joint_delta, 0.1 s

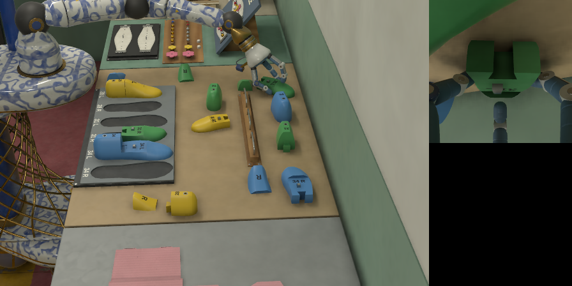R joints -23 89 -77 45 69 39 -44, 846 -68 30, 59 -35 -72, 76 55 35, 56, tips 0 -43 146, 36 24 146, -19 10 142. Torso joints 490. Base. Camera 597 -1958 1078, 1 83 -56, 100 -3 -2

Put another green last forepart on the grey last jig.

R514454618503357455535485t500515497i485481495m500500500
